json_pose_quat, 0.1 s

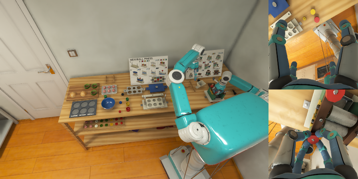R 378 -362 124, 0 1 -100, -65 -76 -1, 18, tips 0 -15 122, 15 0 123, 0 16 122, -16 0 122. L 468 -40 417, 0 0 -100, -1 -100 0, 126, tips 0 73 123, 73 0 123, 0 -73 123, -73 0 123. Base. Camera -163 640 1211, 62 -21 -76, -36 -93 -4
{"right": {"position": [0.378, -0.362, 0.124], "rotation": [0.007, -0.939, 0.343, 0.003], "gripper": 0.018, "thumb": [0.000, -0.015, 0.122], "index": [0.015, 0.000, 0.123], "middle": [0.000, 0.016, 0.122], "ring": [-0.016, 0.000, 0.122]}, "left": {"position": [0.468, -0.040, 0.417], "rotation": [0.001, -1.000, 0.004, -0.002], "gripper": 0.126, "thumb": [0.000, 0.073, 0.123], "index": [0.073, 0.000, 0.123], "middle": [0.000, -0.073, 0.123], "ring": [-0.073, 0.000, 0.123]}, "base": [0.000, 0.000, 0.000]}

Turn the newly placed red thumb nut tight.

{"right": {"position": [0.377, -0.362, 0.124], "rotation": [0.006, -0.952, 0.306, 0.003], "gripper": 0.020, "thumb": [0.000, -0.017, 0.122], "index": [0.017, 0.000, 0.123], "middle": [0.000, 0.018, 0.122], "ring": [-0.018, 0.000, 0.122]}}
